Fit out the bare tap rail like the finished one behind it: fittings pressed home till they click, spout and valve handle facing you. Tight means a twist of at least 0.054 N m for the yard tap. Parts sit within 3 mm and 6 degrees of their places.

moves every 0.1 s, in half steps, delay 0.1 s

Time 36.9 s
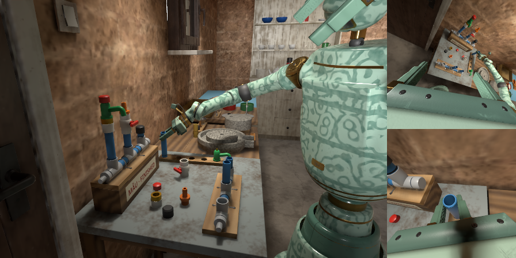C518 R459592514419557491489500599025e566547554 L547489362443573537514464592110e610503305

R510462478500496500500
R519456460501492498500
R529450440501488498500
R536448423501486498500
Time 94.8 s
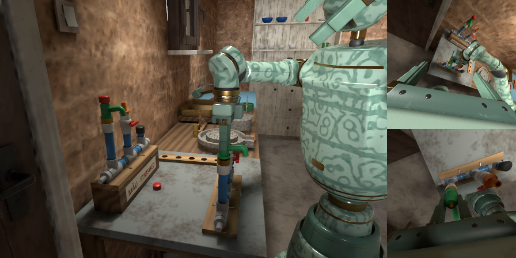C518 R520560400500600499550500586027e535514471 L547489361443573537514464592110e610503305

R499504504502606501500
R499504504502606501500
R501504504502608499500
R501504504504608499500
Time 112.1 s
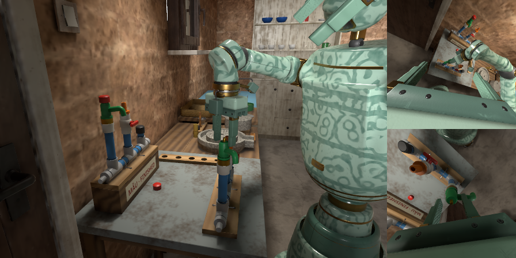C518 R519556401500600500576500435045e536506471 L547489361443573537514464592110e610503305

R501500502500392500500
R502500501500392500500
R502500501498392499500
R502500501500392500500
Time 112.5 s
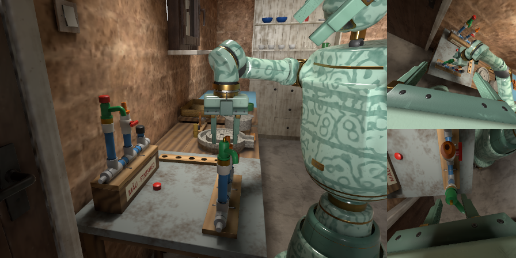C518 R520557401500600500599500513045e535514470 L547489362443573537514464592110e610503305

R500500500500394500500
R500498500500392500500
R502500501500392500500
R504500501500392500500
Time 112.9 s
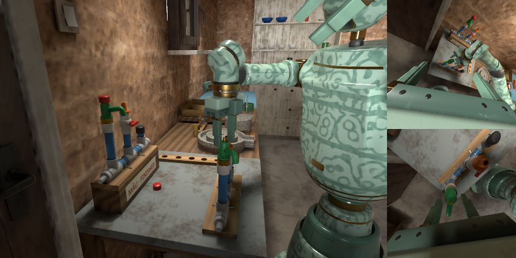C518 R519556401500600500557500582045e536520469 L547489361443573537514464592110e610503305

R502500501498394499500
R500500500498392499500
R502500501500392500500e504508495
R502498501500392500500e500494500
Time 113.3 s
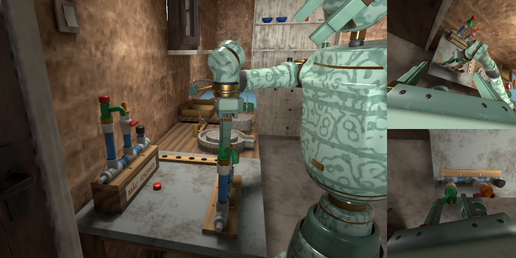C518 R519557401500600500478500598045e537525467 L547489362443573537514464592110e610503305

R502498501498392499500e499494504
R500500500498392499500e499500502
R500498500498392499500e500498500
R502498501500392500500e501502502
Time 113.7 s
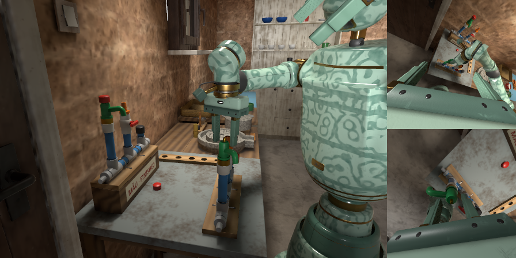C518 R519557401500600500414500551045e536524467 L547489362443573537514464592110e610503305

R502502501500396500500e502506501
R502518501498420499500
R499532502498450499500
R500522500500476500500
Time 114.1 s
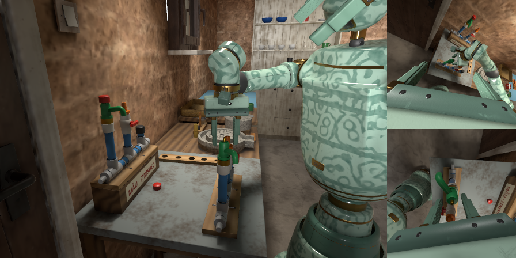C518 R520559401500600500401500485045e537529467 L547489361443573537514464592110e610503305

R502506501
hold
R501500502500502500460
R500500500500500500460
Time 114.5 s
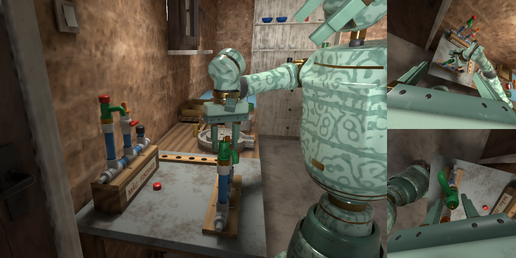C518 R520561401500600500402500479045e537530467 L547489362443573537514464592110e610503305

R500498500500500500469
hold
hold
hold
R502500501500516500500
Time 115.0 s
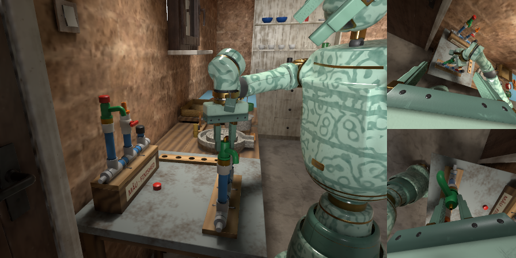C518 R519561401500600501402500479028e537530467 L547489362443573537514464592110e610503305

R502502501500546500500
R502504501500574500500
R500504500500592500500
R500504500502602501500
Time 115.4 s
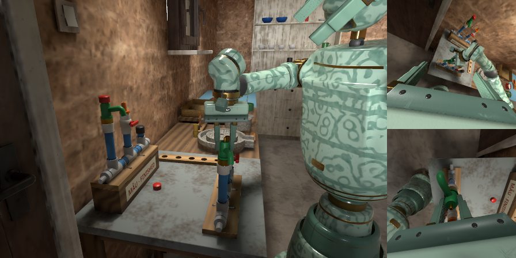C518 R520561401500600500402500520028e536526469 L547489362443573537514464592110e610503305

R500504500502604501500
R499504502502604501500
R499504502502604501500
R499504502502604501500
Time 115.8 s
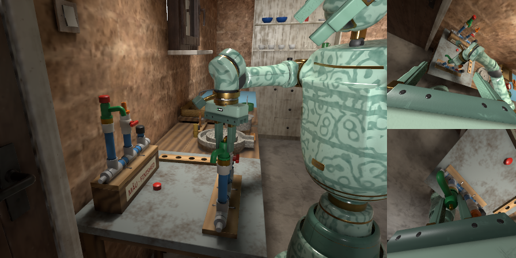C518 R520562401500600500445500584028e535519470 L547489362443573537514464592110e610503305

R499504502502604499500
R499504502502604499500
R499504502502604501500
R501504504502604501500
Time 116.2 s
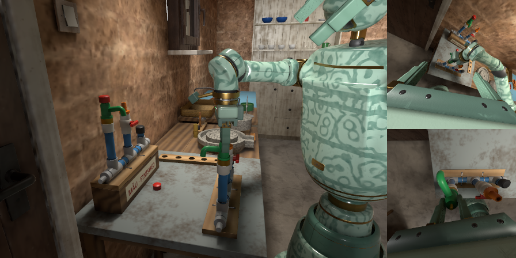C518 R520562400500600499522501598027e535512471 L547489361443573537514464592110e610503305

R501504504502604499500
R501504504504604499500
R501504504504604499500
R501506504502604499500
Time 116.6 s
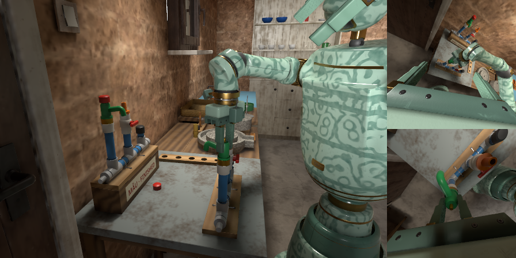C518 R519562400500600499585501553027e536505471 L547489361443573537514464592110e610503305

R501506504502602499500
R501504504503602497500
R503504505503604497500
R503506503503604497500
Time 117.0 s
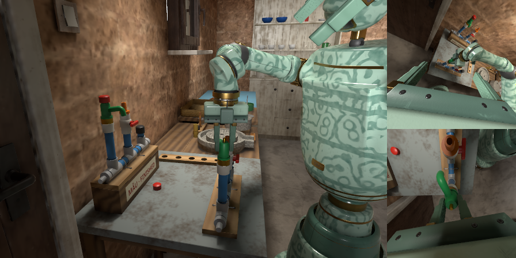C518 R519562400499600499597500477027e538499470 L547489361443573537514464592110e610503305

R503506503503604497500
R503506503502604499500
R503506503503604497500
R503506503501606496500
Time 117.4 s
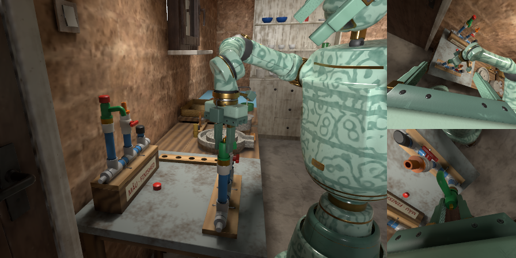C518 R519562401499600500552500414027e541493468 L547489362443573537514464592110e610503305

R503506503501604498500
R504506501501596498500
R504504501501586498500
R504504501501562498500
